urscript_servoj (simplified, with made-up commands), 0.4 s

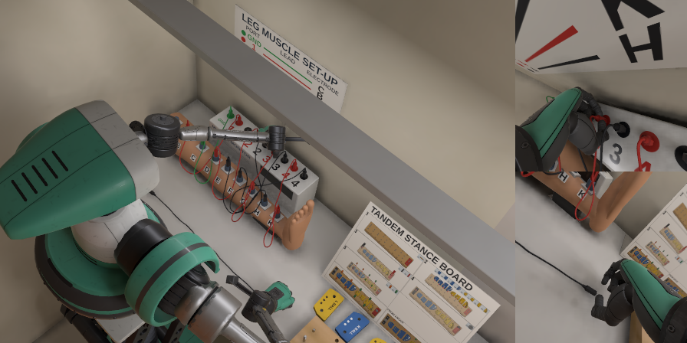R joints 37 76 -96 122 -9 -45 96, 293 -258 847, 0 1 -100, 100 4 0, 11, tips 17 28 106, 17 66 107, 6 44 74, -10 40 66, -21 39 59. L joints 67 -2 -78 35 28 -77 93, 633 73 957, 1 0 -100, -69 -73 0, 1, tips 17 -35 106, 19 -56 108, 6 -45 63, -10 -43 56, -22 -42 51. Torso joints 417. Base. Camera -264 -632 2420, 44 38 -81, 71 -70 6
right: servoj([0.6430, 1.3178, -1.6788, 2.1297, -0.1572, -0.7829, 1.6769])
right: rq_move(225)
right: set_thumb([0.017, 0.028, 0.106])
right: set_index([0.017, 0.066, 0.107])
right: set_middle([0.006, 0.044, 0.074])
right: set_ring([-0.010, 0.040, 0.066])
right: set_little([-0.021, 0.039, 0.059])
left: servoj([1.1653, -0.0428, -1.3620, 0.6099, 0.4852, -1.3386, 1.6234])
left: rq_move(253)
left: set_thumb([0.017, -0.035, 0.106])
left: set_index([0.019, -0.056, 0.108])
left: set_middle([0.006, -0.045, 0.063])
left: set_ring([-0.010, -0.043, 0.056])
left: set_little([-0.022, -0.042, 0.051])
set_torso([0.417])
set_base([0.000, 0.000, 0.0000])

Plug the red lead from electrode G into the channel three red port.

right: servoj([0.6185, 1.2868, -1.6788, 2.0888, -0.1913, -0.7825, 1.7119])
right: set_index([0.018, 0.066, 0.107])
right: set_ring([-0.010, 0.040, 0.065])
right: set_little([-0.021, 0.040, 0.058])
left: servoj([1.1622, -0.0461, -1.3622, 0.6009, 0.4868, -1.3344, 1.6213])
left: rq_move(255)
left: set_thumb([0.018, -0.041, 0.104])
left: set_index([0.019, -0.053, 0.105])
left: set_middle([0.006, -0.044, 0.070])
left: set_ring([-0.010, -0.041, 0.062])
left: set_little([-0.022, -0.041, 0.053])
set_base([0.000, 0.000, 0.0001])
